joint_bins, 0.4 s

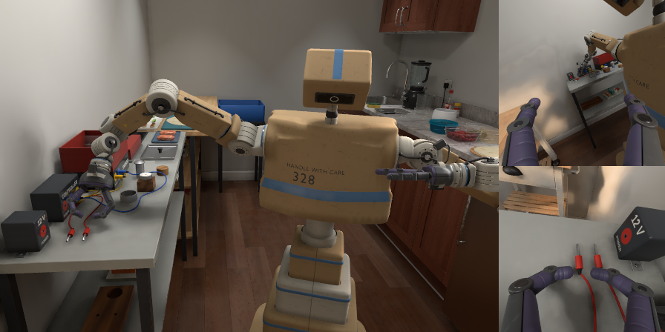R joints 144 44 113 80 71 13 -142, 399 -636 38, 70 14 -70, 31 -94 12, 23, tips 0 -20 130, 0 19 130. L joints 15 66 19 144 -37 37 172, 258 150 215, 7 -99 -7, -96 -5 -27, 126, tips 0 75 146, 0 -74 147. Torso joints 378. Base. Camera 1151 4 525, -92 -22 -34, -24 97 3

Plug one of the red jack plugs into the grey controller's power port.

119 129 137 128 124 122 126 46 128 128 128 128 128 128 128 128 128 128 128 128 128 255 128 128 128 128 128 128 128 128 128 128
